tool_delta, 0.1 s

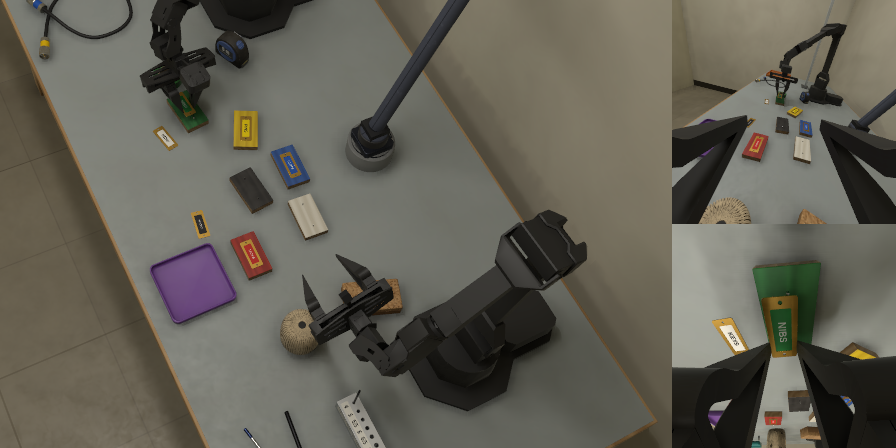R -136 1554 1074, 19 94 -29, 84 0 55, 23. L 132 1394 640, -51 16 84, 83 -17 54, 66. Camera 1603, 10 88 46, 99 -11 0

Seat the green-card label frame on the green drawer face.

R504505505499500498498 L500500500
